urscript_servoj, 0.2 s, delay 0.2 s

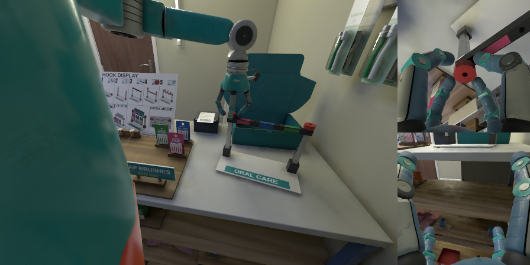R joints -9 -10 9 58 97 -75 2, 301 -62 815, 48 88 5, 62 -30 -73, 126, tips 0 -73 123, 72 0 123, 0 72 123, -72 0 123. L joints 54 70 -60 94 83 -81 166, 465 401 1035, 0 0 -100, 67 -74 0, 36, tips 0 25 123, 24 0 123, 0 -25 123, -24 0 123. Torso joints 607. Base. Head 57 30. Camera 125 76 1226, 47 73 -50, 84 -54 0
servoj([-0.1559, -0.1702, 0.1541, 1.0147, 1.6971, -1.3112, 0.0410]) # right
rq_move(0) # right
set_thumb([0.000, -0.073, 0.123]) # right
set_index([0.072, 0.000, 0.123]) # right
set_middle([0.000, 0.072, 0.123]) # right
set_ring([-0.072, 0.000, 0.123]) # right
servoj([0.9385, 1.2255, -1.0461, 1.6414, 1.4520, -1.4192, 2.9009]) # left
rq_move(182) # left
set_thumb([0.000, 0.025, 0.123]) # left
set_index([0.024, 0.000, 0.123]) # left
set_middle([0.000, -0.025, 0.123]) # left
set_ring([-0.024, 0.000, 0.123]) # left
set_torso([0.607])
set_base([0.000, 0.000, 0.0000])
set_head([0.9982, 0.5272])

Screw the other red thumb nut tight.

servoj([0.9394, 1.2253, -1.0451, 1.6389, 1.4566, -1.4210, 2.8943]) # left
rq_move(199) # left
set_thumb([0.000, 0.021, 0.123]) # left
set_index([0.020, 0.000, 0.123]) # left
set_middle([0.000, -0.020, 0.123]) # left
set_ring([-0.019, 0.000, 0.123]) # left
set_base([0.000, 0.000, 0.0002])
set_head([0.9956, 0.5272])
